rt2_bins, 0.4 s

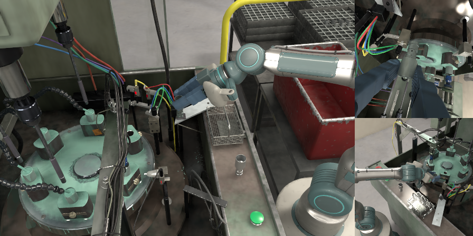R 488 -178 158, 81 -6 -58, 7 100 -1, 28. Camera 515 519 751, -2 -73 -68, -100 7 -5

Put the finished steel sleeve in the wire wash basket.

0 53 118 129 128 129 134 255
